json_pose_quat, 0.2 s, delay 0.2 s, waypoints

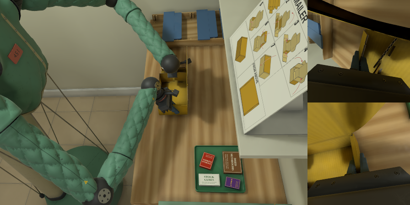R 697 -8 35, 49 -8 -87, -14 -99 1, 9. L 717 262 43, 9 61 -79, -11 -78 -61, 2. Base. Camera 649 -812 1161, -4 61 -79, 99 -8 -12
{"right": {"position": [0.697, -0.008, 0.035], "rotation": [0.022, 0.964, -0.068, 0.256], "gripper": 0.009}, "left": {"position": [0.717, 0.262, 0.043], "rotation": [0.324, -0.943, 0.067, -0.026], "gripper": 0.002}, "base": [0.000, 0.000, 0.000]}

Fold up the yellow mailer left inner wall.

{"right": {"position": [0.697, -0.007, 0.034], "rotation": [0.018, 0.964, -0.069, 0.257], "gripper": 0.000}, "left": {"position": [0.716, 0.258, 0.042], "rotation": [0.348, -0.935, 0.068, -0.027], "gripper": 0.000}, "base": [0.000, 0.000, 0.001]}
